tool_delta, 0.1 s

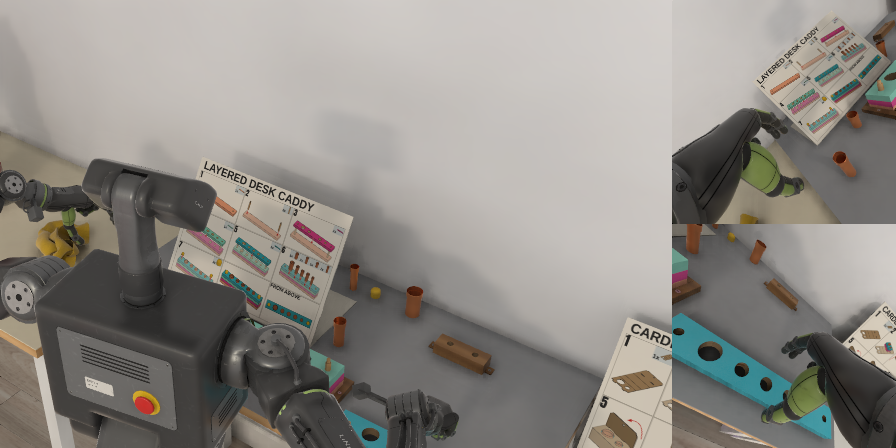R 216 1228 1093, 4 100 6, 53 -7 85, 87, tips 15 -4 124, 24 98 126, 6 98 126, -10 40 66, -21 39 59. L -479 1117 1575, 32 94 16, -78 35 -52, 70, tips 15 -5 124, 24 -89 125, 6 -90 125, -10 -40 66, -21 -39 59. Base. Camera 1300, 3 57 82, 100 -4 0

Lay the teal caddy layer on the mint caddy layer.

R503497506500500500501t500499500i500500500m500500500r500500500l500500500 L500500500500500500501t500501500i500500500m500500500r500499500l500500500 B500500500
